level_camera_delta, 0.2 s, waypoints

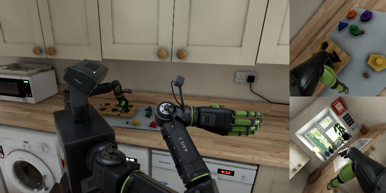R 283 245 523, 85 14 52, 53 -14 -84, 96, tips 15 -12 123, 21 106 124, 4 106 125, -13 107 122, -28 104 102. L -159 606 1279, -10 96 -25, -40 -27 -87, 73, tips 15 12 123, 15 -108 123, 7 -43 74, -10 -40 66, -21 -39 59. Base. Camera 665, 0 35 94, 100 0 0

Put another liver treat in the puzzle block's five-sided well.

R500500501 L500491501500500500501t500499500i500500500m500500500r500499499l499500499 B500500500
